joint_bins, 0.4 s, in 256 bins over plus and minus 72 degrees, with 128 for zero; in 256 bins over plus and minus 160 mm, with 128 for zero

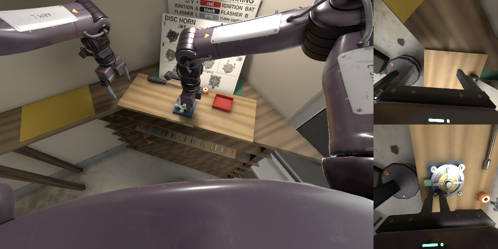R joints 107 14 -120 88 -65 17 -85, 509 -54 78, 0 0 -100, 93 -36 0, 15. L joints 108 22 -130 60 -68 30 15, 625 248 113, 0 0 -100, 92 -39 0, 110. Torso joints 755. Base. Camera 124 -5 589, 50 -5 -86, -9 -100 0

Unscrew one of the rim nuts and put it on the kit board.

119 132 141 125 117 120 204 35 128 128 128 128 128 128 128 255 129 128 128 128
